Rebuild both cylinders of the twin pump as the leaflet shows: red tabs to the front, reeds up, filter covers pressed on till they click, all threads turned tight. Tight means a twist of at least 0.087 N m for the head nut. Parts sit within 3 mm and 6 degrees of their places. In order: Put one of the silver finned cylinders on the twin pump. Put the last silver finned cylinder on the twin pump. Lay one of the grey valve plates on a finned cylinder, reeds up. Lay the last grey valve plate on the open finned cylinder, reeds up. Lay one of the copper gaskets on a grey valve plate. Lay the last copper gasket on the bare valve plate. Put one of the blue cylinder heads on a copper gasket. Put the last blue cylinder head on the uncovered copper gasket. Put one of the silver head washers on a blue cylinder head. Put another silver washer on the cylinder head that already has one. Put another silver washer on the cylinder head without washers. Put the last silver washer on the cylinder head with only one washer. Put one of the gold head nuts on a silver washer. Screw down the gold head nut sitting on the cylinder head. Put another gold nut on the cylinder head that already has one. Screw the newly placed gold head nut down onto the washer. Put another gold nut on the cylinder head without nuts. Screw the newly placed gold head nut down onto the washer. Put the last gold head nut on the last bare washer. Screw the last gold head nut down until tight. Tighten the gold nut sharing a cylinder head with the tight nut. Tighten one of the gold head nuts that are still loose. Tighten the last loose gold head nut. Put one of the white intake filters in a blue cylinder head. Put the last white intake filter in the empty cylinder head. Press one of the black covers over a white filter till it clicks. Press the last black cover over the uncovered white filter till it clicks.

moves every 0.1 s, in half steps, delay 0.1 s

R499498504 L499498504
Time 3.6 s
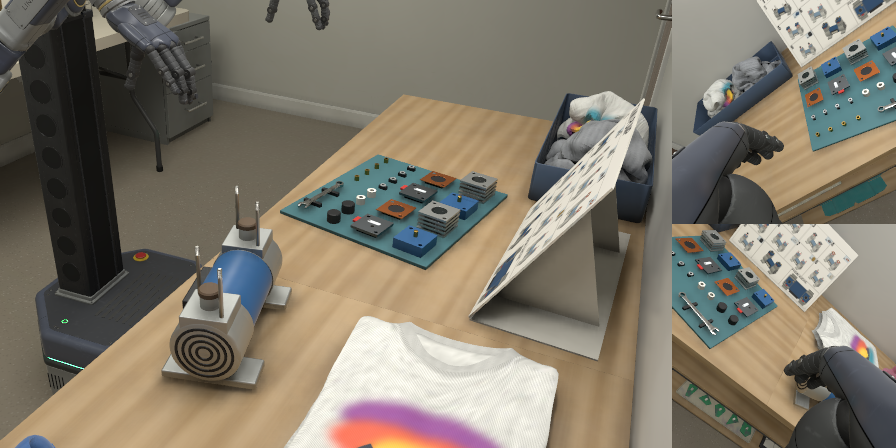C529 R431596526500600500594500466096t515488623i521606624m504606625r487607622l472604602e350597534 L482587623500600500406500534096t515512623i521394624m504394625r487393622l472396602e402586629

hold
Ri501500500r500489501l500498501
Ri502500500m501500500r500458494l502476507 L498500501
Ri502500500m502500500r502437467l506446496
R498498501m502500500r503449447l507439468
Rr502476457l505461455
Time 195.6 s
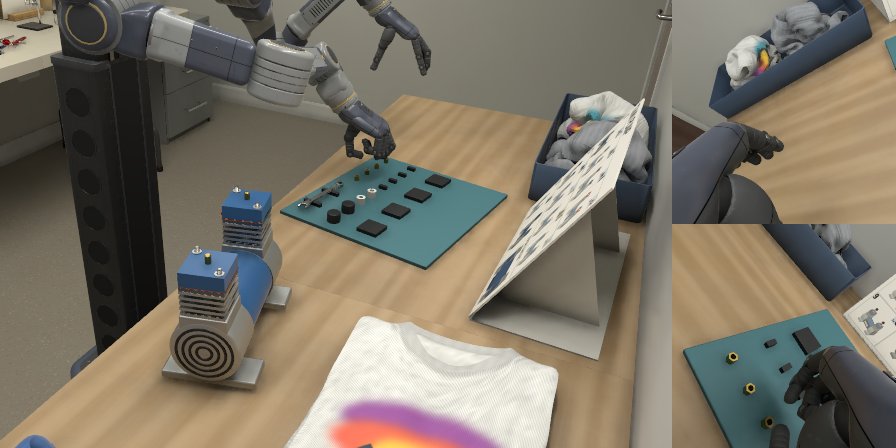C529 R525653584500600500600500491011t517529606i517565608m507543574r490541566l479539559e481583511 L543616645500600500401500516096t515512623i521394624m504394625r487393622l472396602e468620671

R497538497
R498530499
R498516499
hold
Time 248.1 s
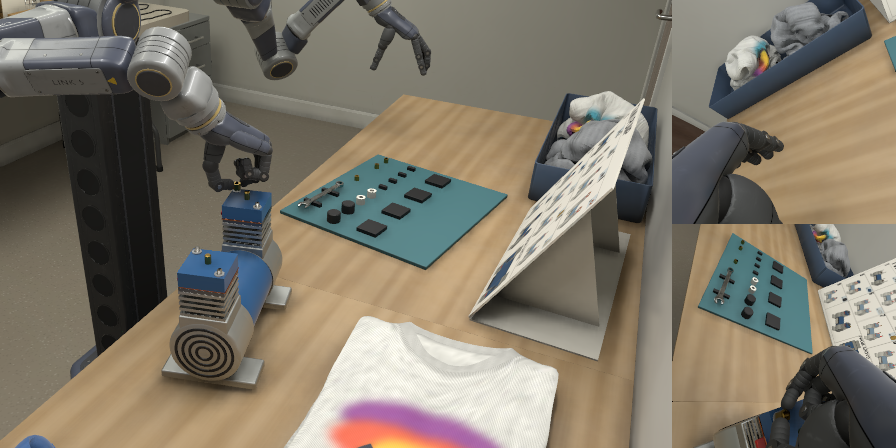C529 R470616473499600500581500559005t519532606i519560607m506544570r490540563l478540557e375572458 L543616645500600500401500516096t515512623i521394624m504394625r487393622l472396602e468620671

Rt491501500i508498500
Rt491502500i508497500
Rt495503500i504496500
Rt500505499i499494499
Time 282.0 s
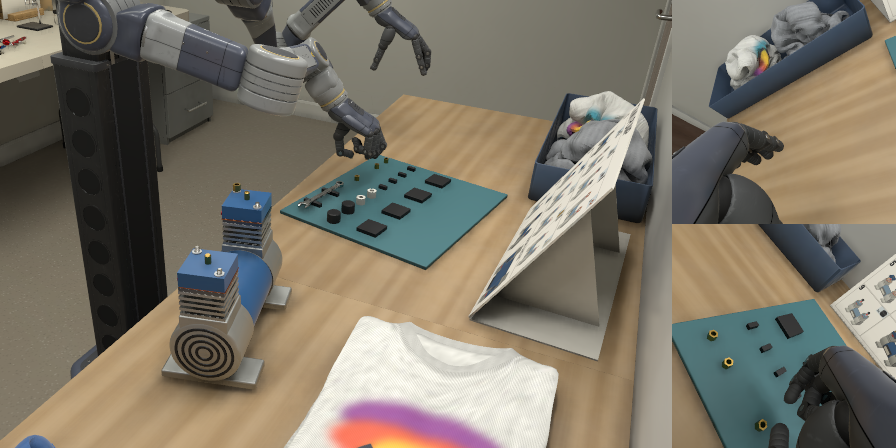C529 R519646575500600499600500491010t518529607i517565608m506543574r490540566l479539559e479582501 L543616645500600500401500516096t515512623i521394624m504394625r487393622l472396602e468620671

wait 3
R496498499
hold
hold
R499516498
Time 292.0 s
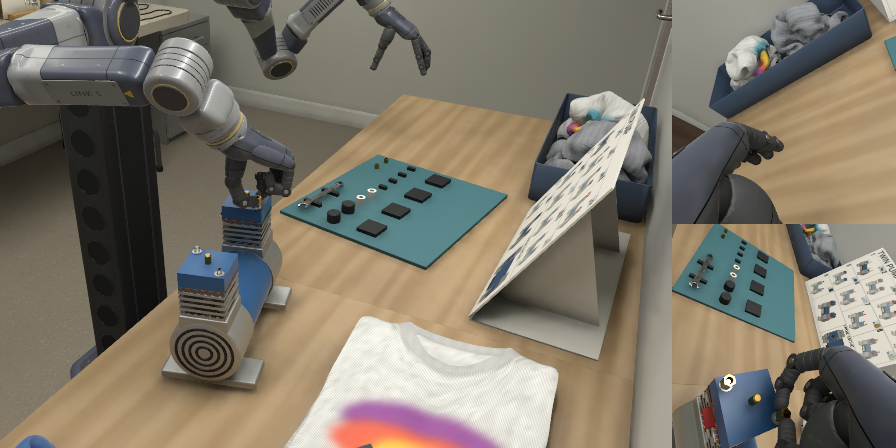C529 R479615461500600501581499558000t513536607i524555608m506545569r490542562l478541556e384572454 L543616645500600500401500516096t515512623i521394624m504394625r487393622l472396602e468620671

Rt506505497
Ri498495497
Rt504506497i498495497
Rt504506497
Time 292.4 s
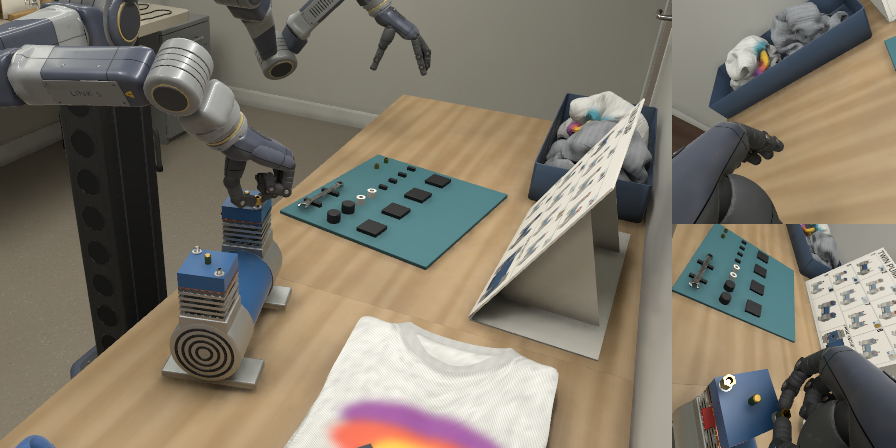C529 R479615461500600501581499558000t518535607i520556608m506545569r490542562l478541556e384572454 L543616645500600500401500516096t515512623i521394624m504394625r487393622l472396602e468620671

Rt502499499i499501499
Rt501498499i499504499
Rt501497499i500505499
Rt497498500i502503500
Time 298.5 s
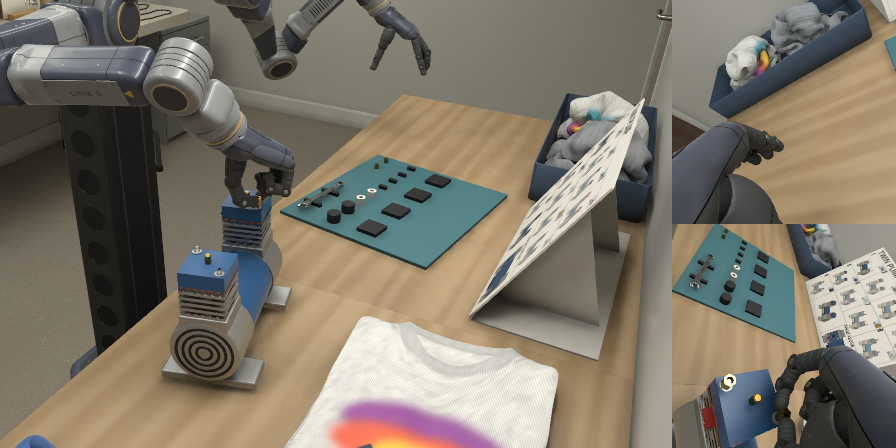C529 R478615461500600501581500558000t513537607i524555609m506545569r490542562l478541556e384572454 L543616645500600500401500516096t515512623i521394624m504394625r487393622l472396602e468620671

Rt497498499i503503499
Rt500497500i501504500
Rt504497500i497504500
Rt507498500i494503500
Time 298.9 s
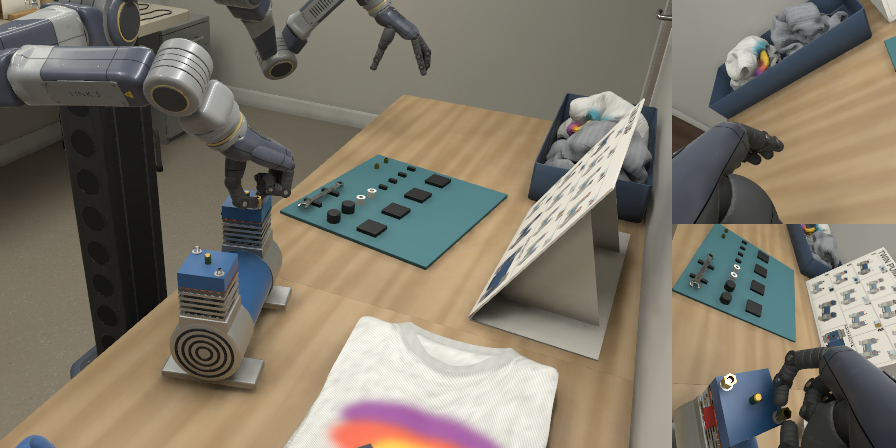C529 R478615461500600501581500558003t511534606i527558608m506545569r490542562l478541556e384572454 L543616645500600500401500516096t515512623i521394624m504394625r487393622l472396602e468620671

Rt507498500i493502500
Rt499500500i500501500m500500501
Rt500499500i497502500m500499504r500500502l500499502
Rt500499500
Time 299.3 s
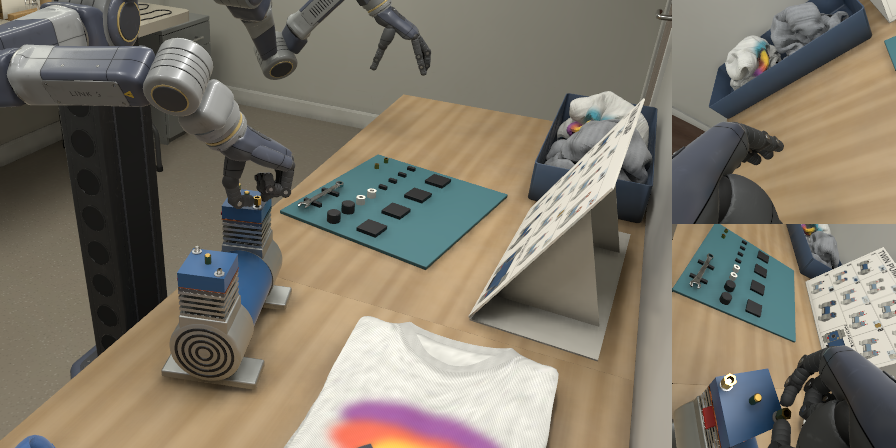C529 R478615461500600501581500558005t516533606i521561608m506545570r490542562l478541556e384572454 L543616645500600500401500516096t515512623i521394624m504394625r487393622l472396602e468620671

Rt502503500i497497500m500499504r500498504l501498504
Rt501505500i499495500m500499502
Rt501504500i500495500
Rt500498500i500495500
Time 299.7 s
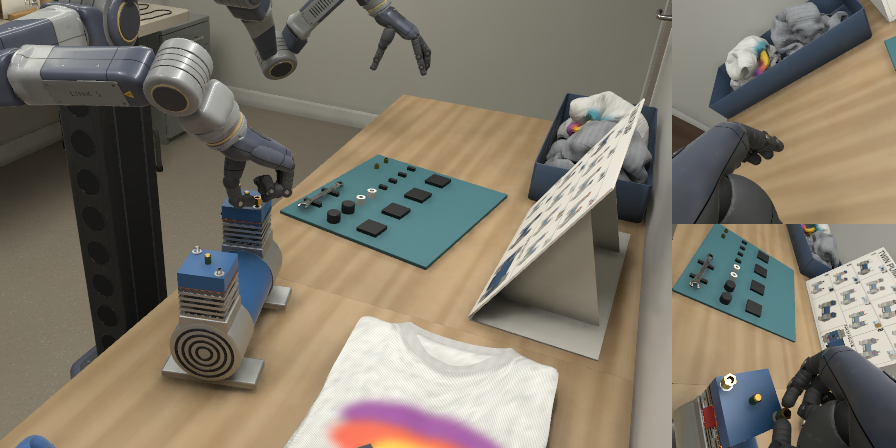C529 R478615461500600501581500558002t517535607i518559608m507544574r490540566l479539560e384572454 L543616645500600500401500516096t515512623i521394624m504394625r487393622l472396602e468620671

Rt500499499i500498499m500500499l500500499
Rt501502498i501497498m500500497r500500498l500500498
Rt501505497i501497497r500500497l500500497
Rt501506498i501496498m500500497l501500497
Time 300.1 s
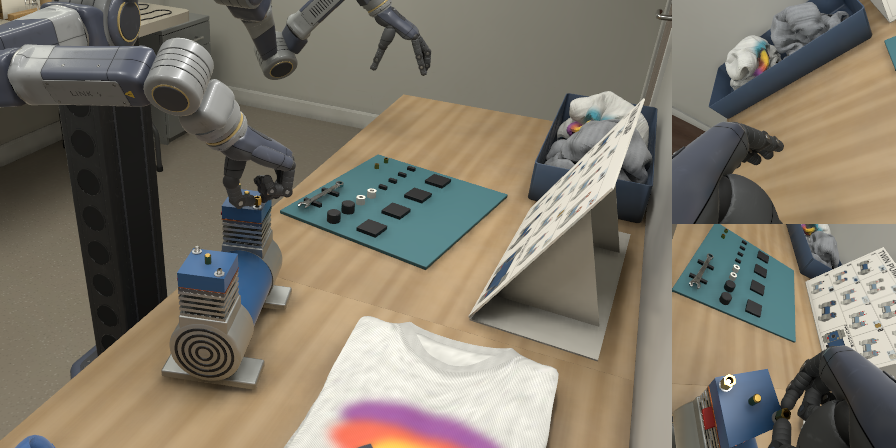C529 R479615461500600501581500558001t518535605i519557607m507543572r490540564l479539558e384572454 L543616645500600500401500516096t515512623i521394624m504394625r487393622l472396602e468620671

Rm500500497r500500497
Rt500504499m500500497r500500497l501501497
Rm500500497
Rm500500497r500500497l500500498
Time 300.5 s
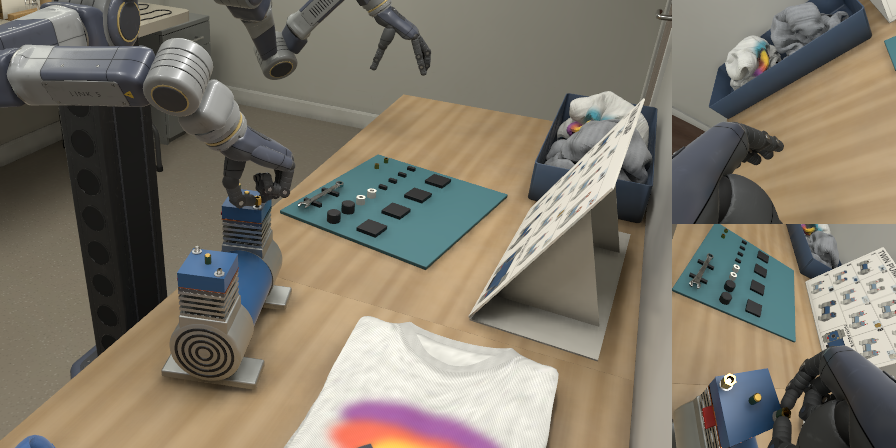C529 R478615461500600501581500558000t517535606i519557608m507544568r491540561l479540554e384572454 L543616645500600500401500516096t515512623i521394624m504394625r487393622l472396602e468620671

Rm500500497r500500497l500500498
hold
Rm500500497r499501498l500501498
hold
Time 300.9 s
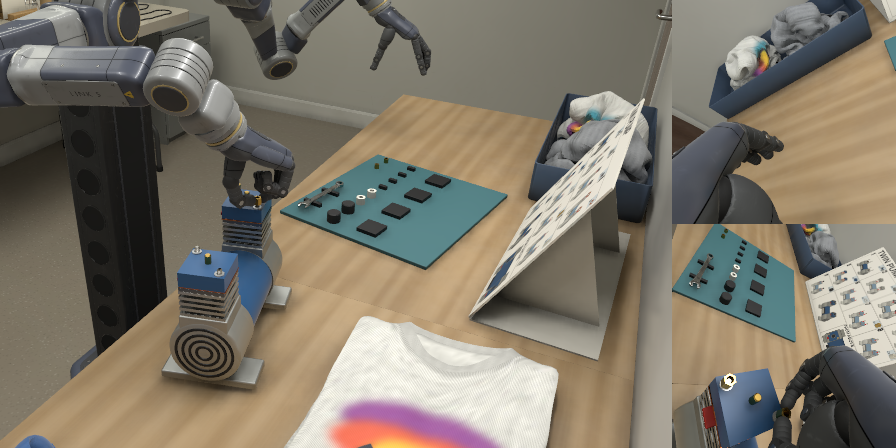C529 R478615461500600501581500558000t517535606i519557608m507544565r490540558l479540553e384572454 L543616645500600500401500516096t515512623i521394624m504394625r487393622l472396602e468620671

hold
Rm500501499r500501499l500501499
hold
hold
Rr500501499
hold
R499500502
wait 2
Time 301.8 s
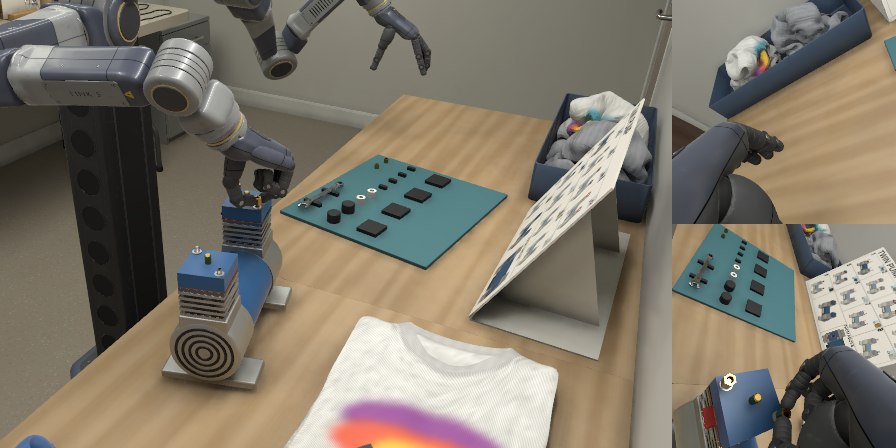C529 R479615461500600501581500558001t517535606i519557608m507545563r490542556l478541551e384572454 L543616645500600500401500516096t515512623i521394624m504394625r487393622l472396602e468620671

Rt501505498i501495498
Rt500501499i500501499m500500502r500500501l500500501
Rt500498500i500505500m500500503r500499502l500499502
Rt498498500i502505500r500499503
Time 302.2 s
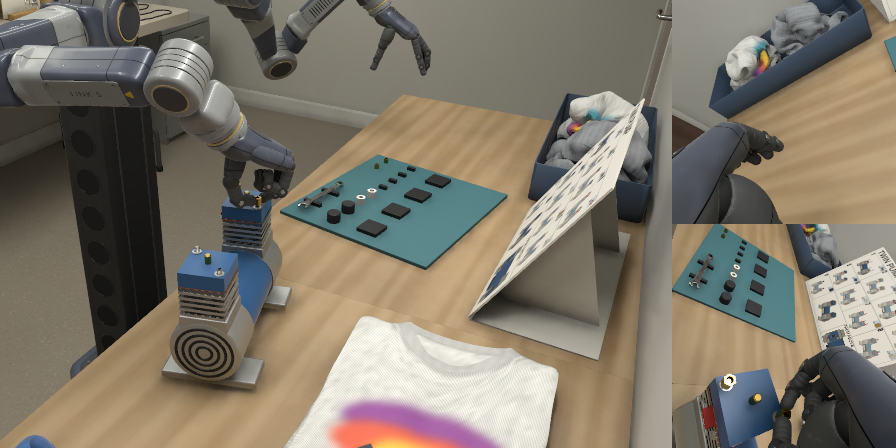C529 R479616461500600501581499558002t517534606i519558607m507544564r490542557l478541551e384572454 L543616645500600500401500516096t515512623i521394624m504394625r487393622l472396602e468620671

Rt495499500i506502500m500500502l501499502
Rt492501500i508498500m500500502r500500502l501500502
Rt491502500i507496500r500500502
R498498501t495503500i503496500m500500502
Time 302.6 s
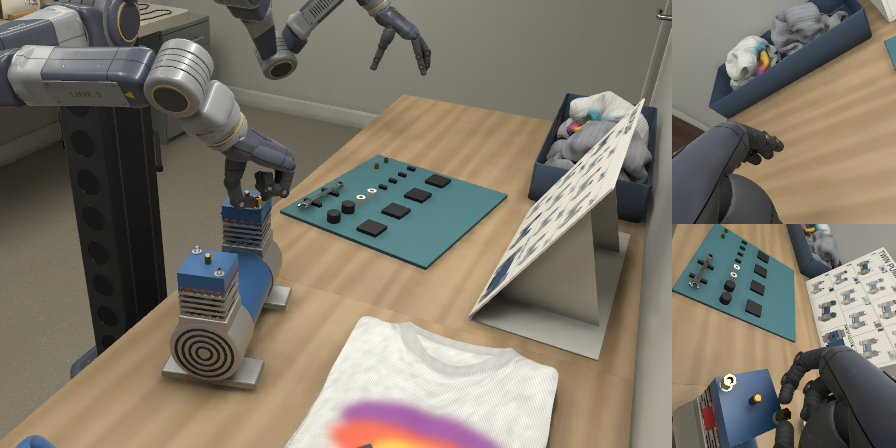C529 R479616461500600501581499558004t511534606i526560608m507544567r490541560l479540554e384572454 L543616645500600500401500516096t515512623i521394624m504394625r487393622l472396602e468620671

Rt501505499i499494499r500500501l500500501
Rt505507498i496493498r500500501
Rt505507498i495493498m500500501
Rt505504499
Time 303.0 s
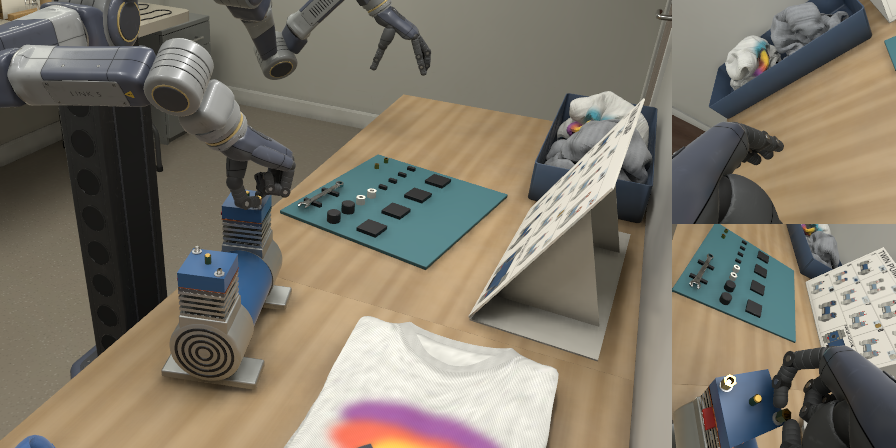C529 R479615461500600501581500558000t510538606i526554607m507544569r490541561l479540555e384572454 L543616645500600500401500516096t515512623i521394624m504394625r487393622l472396602e468620671

Ri497496498l500500501
Rt506504498
Rt506504497i497496497r500500501
Rt506504497
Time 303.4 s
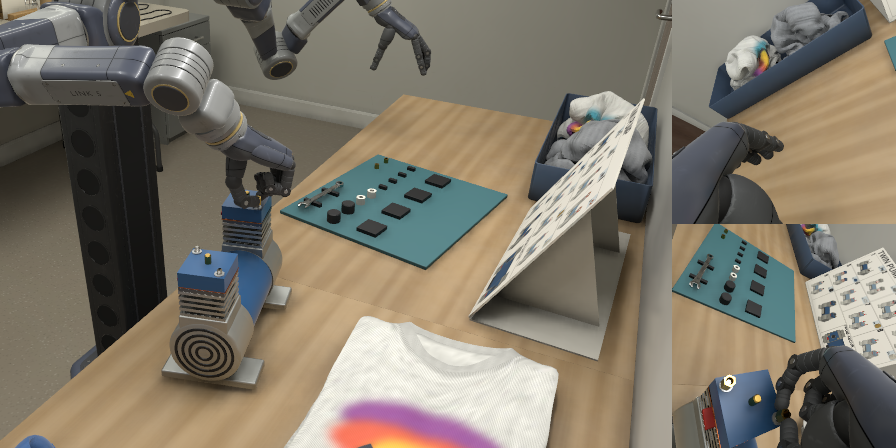C529 R479615461500600501581499558000t512537607i524555608m507544569r490541562l478540556e384572454 L543616645500600500401500516096t515512623i521394624m504394625r487393622l472396602e468620671

Rt506505497i497496497m500500501
Rt505505497i497496497
Rt505506497
hold
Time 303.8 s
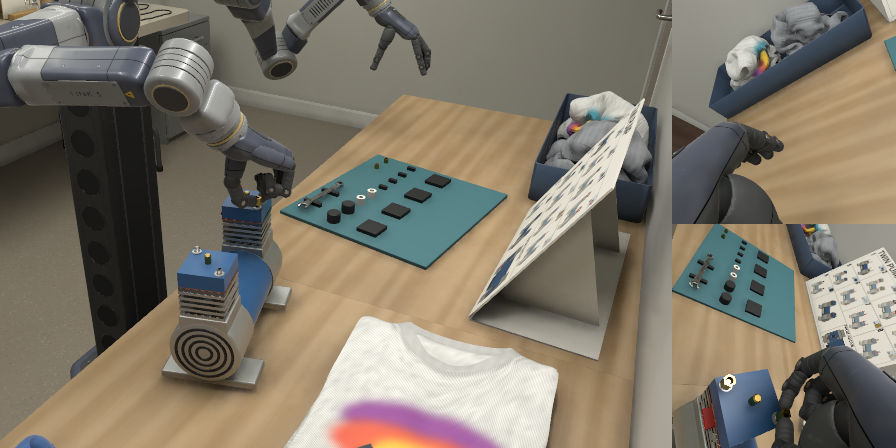C529 R479615461500600501581499558000t516535606i519556608m507544570r490541562l478540556e384572454 L543616645500600500401500516096t515512623i521394624m504394625r487393622l472396602e468620671

Rt502499500i500503500
Rt501497500i499506500
Rt500497499i500505500
Rt496499499i504503500
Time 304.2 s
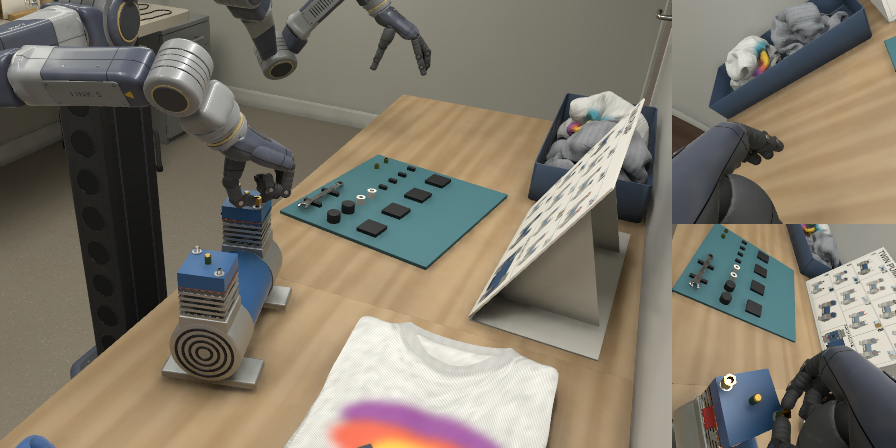C529 R478615461500600501581499559004t518533606i518560608m507544570r490541562l478540556e384572454 L543616645500600500401500516096t515512623i521394624m504394625r487393622l472396602e468620671

Rt492501500i508499500
Rt490502501i509496500
Rt493503501
Rt498504499i501495499
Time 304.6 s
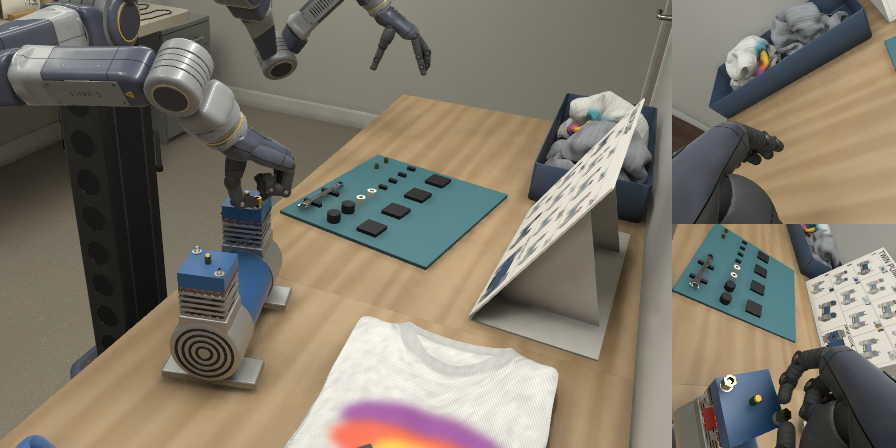C529 R479615461500600501581500558003t509534606i527559608m507544570r490541562l478540556e384572454 L543616645500600500401500516096t515512623i521394624m504394625r487393622l472396602e468620671

Rt503506498i497493498
Rt505508498i495492498
Rt505505499
Rt505504499i497496498
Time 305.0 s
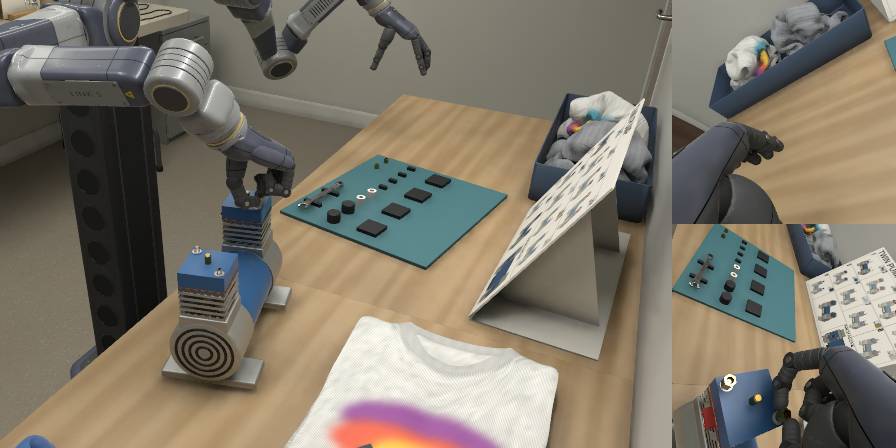C529 R479615461500600501581499558000t509538606i525554608m507544570r490541562l478540556e384572454 L543616645500600500401500516096t515512623i521394624m504394625r487393622l472396602e468620671

Rt506504498
Ri497497497
Rt506504497i496497497
Rt507504497
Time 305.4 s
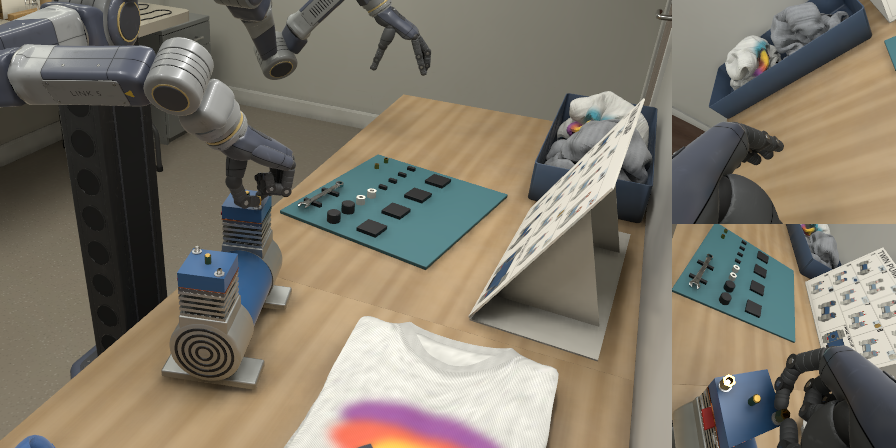C529 R479615461500600501581500558000t512537607i524555608m507544570r490541562l478540556e384572454 L543616645500600500401500516096t515512623i521394624m504394625r487393622l472396602e468620671

Ri497496497
Rt505505497
Rt504506497
Rt502499500i499502500
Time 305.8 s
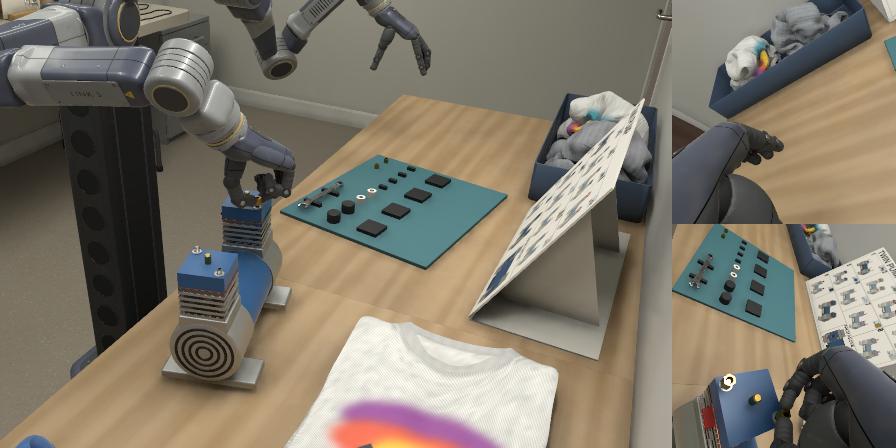C529 R479615461500600501581499558000t517535606i519556608m507544570r490541562l478540556e384572454 L543616645500600500401500516096t515512623i521394624m504394625r487393622l472396602e468620671

Rt502498500i499505500
Rt501497499i499505500
Rt498498499i502503500
Rt493500500i506500500
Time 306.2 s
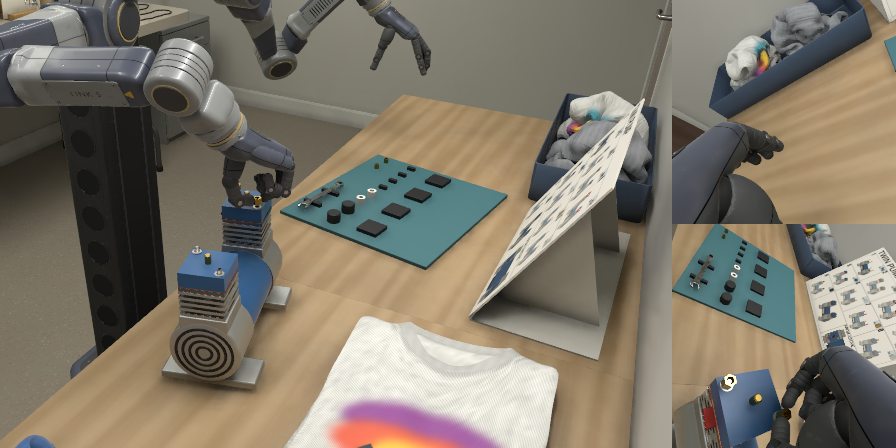C529 R478615461500600501581499558005t519533605i518561608m507544570r490541562l478540556e384572454 L543616645500600500401500516096t515512623i521394624m504394625r487393622l472396602e468620671

Rt490502501i509497500
Rt490502500
Rt496504500i503496500
Rt501506499i498494499
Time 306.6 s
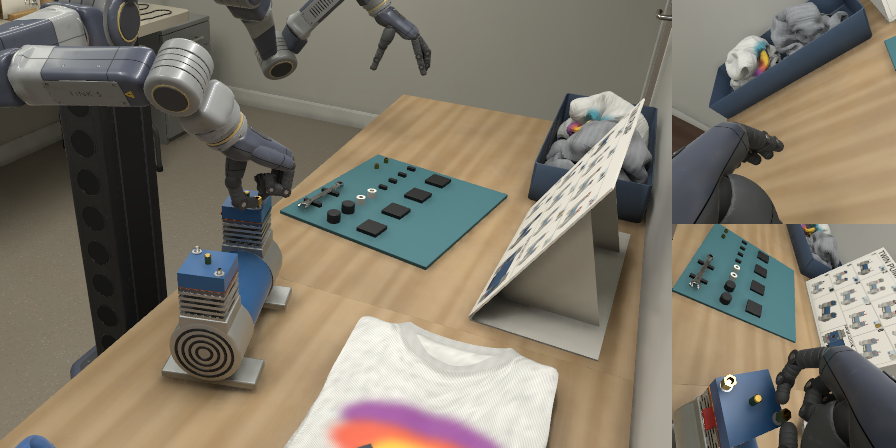C529 R479615461500600501581500558002t508534606i528558608m507544570r490541562l478540556e384572454 L543616645500600500401500516096t515512623i521394624m504394625r487393622l472396602e468620671

Rt506508499i496492498
Rt506505499i496494498
hold
Rt505504498i497496498
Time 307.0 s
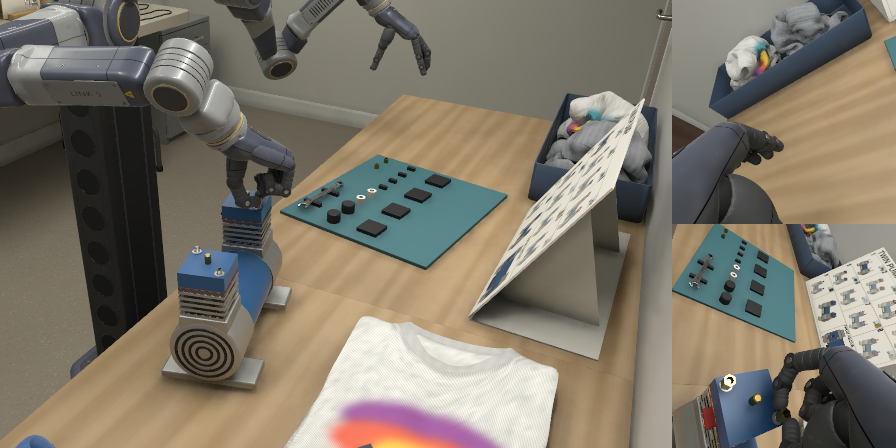C529 R479615461500600501581499558000t510538606i525554608m507544570r490541562l478540556e384572454 L543616645500600500401500516096t515512623i521394624m504394625r487393622l472396602e468620671

Rt506504497i497496497
Ri496496497
Rt506504497
Rt506505497i497496497
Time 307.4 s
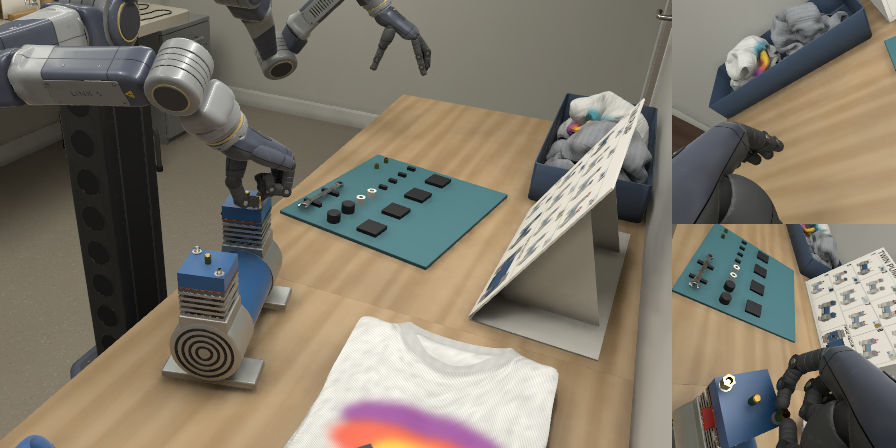C529 R479615461500600501581500559000t513536606i522556608m507544570r490541562l478540556e384572454 L543616645500600500401500516096t515512623i521394624m504394625r487393622l472396602e468620671

Rt506505497
hold
Rt502500500i499501500
Rt501498500i498504500
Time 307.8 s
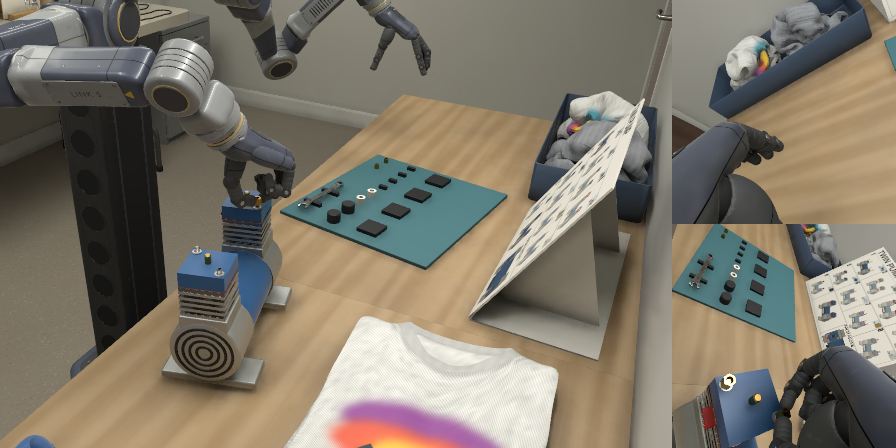C529 R479616461500600501581499558000t518535606i520556608m507544570r490541562l478540556e384572454 L543616645500600500401500516096t515512623i521394624m504394625r487393622l472396602e468620671

Rt501497500i498505500
Rt500498499i501504500
Rt495499500i505502500
Rt491501500i508498500
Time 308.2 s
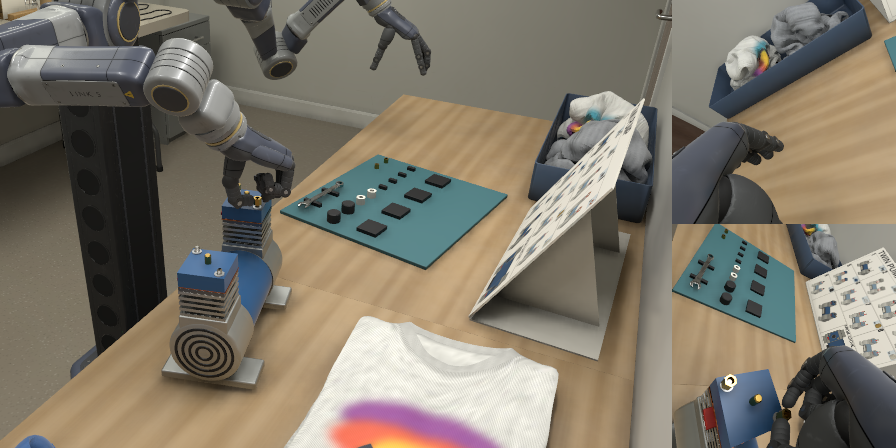C529 R479615461500600501581500558006t517533606i520561608m507544570r490541562l478540556e384572454 L543616645500600500401500516096t515512623i521394624m504394625r487393622l472396602e468620671

Rt490502500i509496500
Rt494503500i505496500
Rt499505499i500495499
Rt504507499i496493498
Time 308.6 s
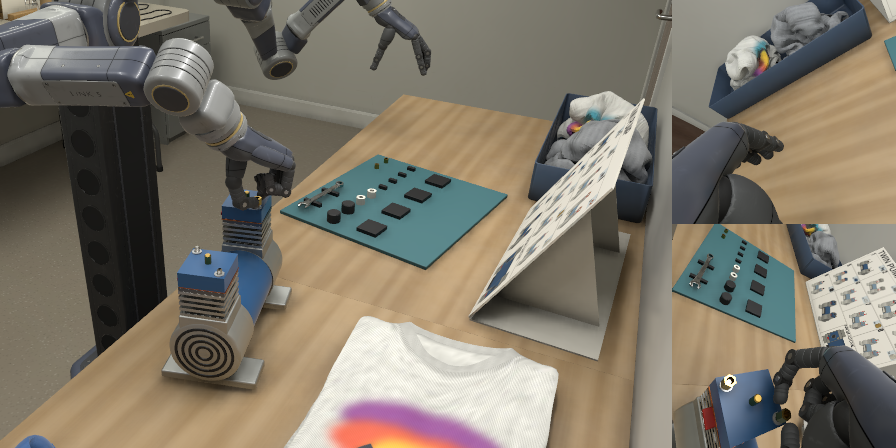C529 R479615461500600501581500558001t508535606i528557608m507544570r490541562l478540556e384572454 L543616645500600500401500516096t515512623i521394624m504394625r487393622l472396602e468620671

Rt505508498i495492497
Rt505504499i496495498
Rt505504499i497496498
Rt506504498
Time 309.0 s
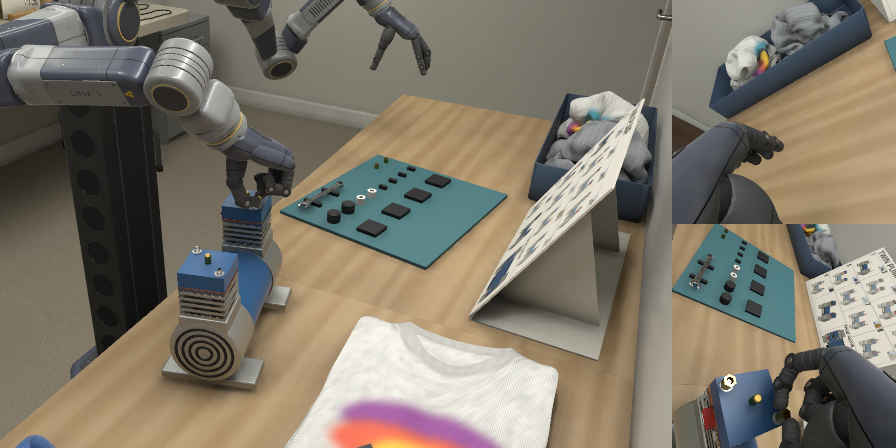C529 R479615461500600501581499558000t510538606i525554608m507544570r490541562l478540556e384572454 L543616645500600500401500516096t515512623i521394624m504394625r487393622l472396602e468620671

Rt506504497i497496497
Rt506504497
Rt506505497i496496497
Rt506505497
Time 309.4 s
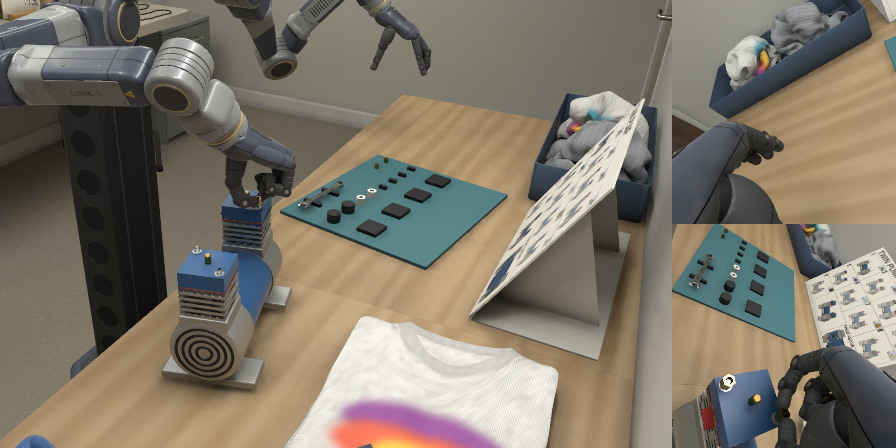C529 R479615461500600501581500558000t514536606i522556608m507544570r490541562l478540556e384572454 L543616645500600500401500516096t515512623i521394624m504394625r487393622l472396602e468620671

hold
Rt504506497
Rt501499500i499502500
Rt501498500i499505500
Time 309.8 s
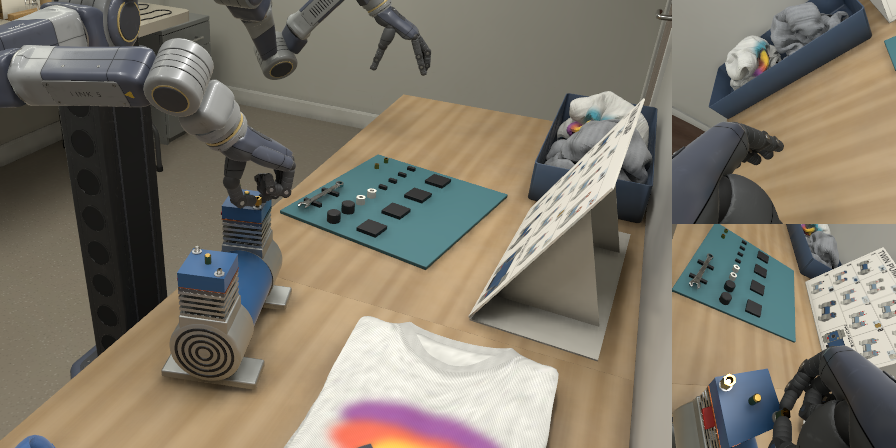C529 R479615461500600501581499558000t518535606i519556608m507544570r490541562l478540556e384572454 L543616645500600500401500516096t515512623i521394624m504394625r487393622l472396602e468620671

Rt501497500i500505500
Rt497498499i503503500
Rt493500500i507500500
Rt490502500i509497500
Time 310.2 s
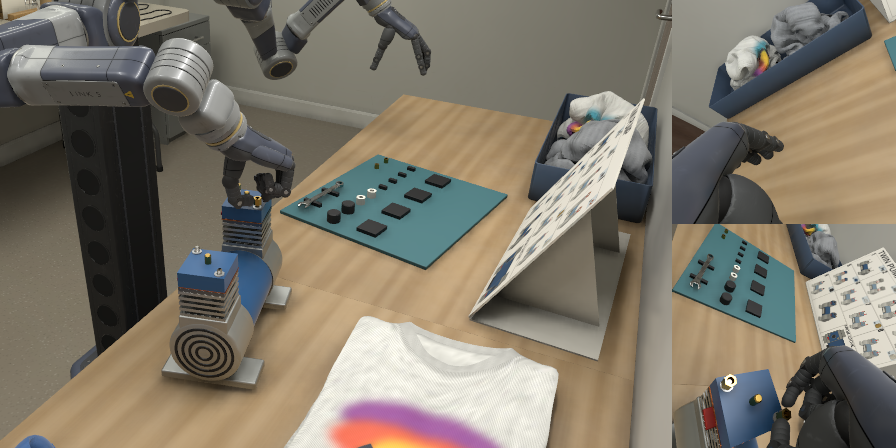C529 R478615461500600501581499558006t517532606i520561608m507544570r490541562l478540556e384572454 L543616645500600500401500516096t515512623i521394624m504394625r487393622l472396602e468620671

Rt492503500i506496500
Rt497504499i502495499
Rt502506499i497494498
Rt505508498i495492497
